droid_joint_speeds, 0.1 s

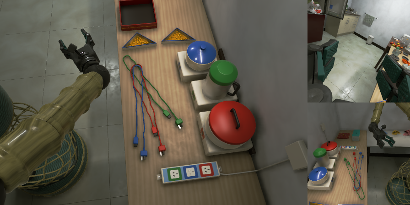R joints 136 36 36 123 47 -45 45, 561 44 424, -22 96 -18, 97 23 7, 80. Torso joints 696. Camera 661 -609 1092, 14 41 -90, 95 -32 1

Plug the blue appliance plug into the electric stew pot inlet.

[-0.11, -0.22, -0.13, -0.40, -0.66, -0.74, 0.00, 0.29, 0.000]
